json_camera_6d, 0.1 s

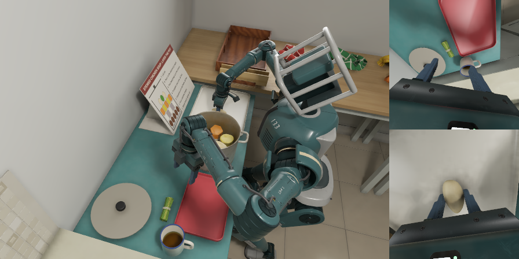R 135 -96 1418, -3 69 72, -38 66 -65, 44. L -36 147 889, -16 76 63, 63 57 -52, 74. Base. Camera 985, 3 -69 -73
{"right": {"position": [0.135, -0.096, 1.418], "rotation": [0.926, 0.293, -0.239, -0.376, 0.659, -0.651], "gripper": 0.044}, "left": {"position": [-0.036, 0.147, 0.889], "rotation": [0.756, -0.318, 0.571, 0.634, 0.570, -0.522], "gripper": 0.074}, "base": [0.000, 0.000, 0.000]}

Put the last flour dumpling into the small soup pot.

{"right": {"position": [0.135, -0.100, 1.414], "rotation": [0.926, 0.294, -0.237, -0.376, 0.659, -0.651], "gripper": 0.042}, "left": {"position": [-0.036, 0.147, 0.889], "rotation": [0.756, -0.319, 0.572, 0.634, 0.571, -0.521], "gripper": 0.074}, "base": [0.000, 0.000, 0.000]}
